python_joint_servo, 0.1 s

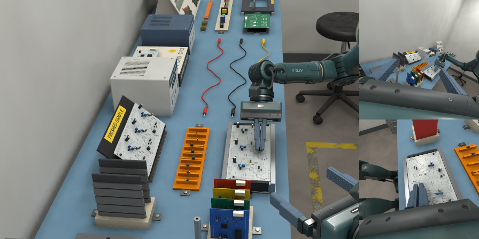R joints 8 44 -17 117 -98 78 -54, 372 -157 55, 6 70 -71, 100 -8 0, 2. L joints -3 33 52 124 -61 87 -37, 335 330 320, 55 -83 -7, -83 -55 0, 110. Torso joints 382. Base. Camera 467 989 881, 9 -84 -54, -100 -7 -5
right.servo_j([0.148, 0.770, -0.290, 2.034, -1.703, 1.368, -0.935])
right.gripper.move(0.002)
left.servo_j([-0.061, 0.581, 0.913, 2.159, -1.067, 1.525, -0.648])
left.gripper.move(0.110)
torso.move(0.382)
base.move(0.000, 0.000, 0.000)

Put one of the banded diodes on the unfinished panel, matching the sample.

right.servo_j([0.152, 0.769, -0.293, 2.028, -1.703, 1.371, -0.937])
right.gripper.move(0.000)
left.servo_j([-0.060, 0.582, 0.912, 2.158, -1.068, 1.524, -0.648])
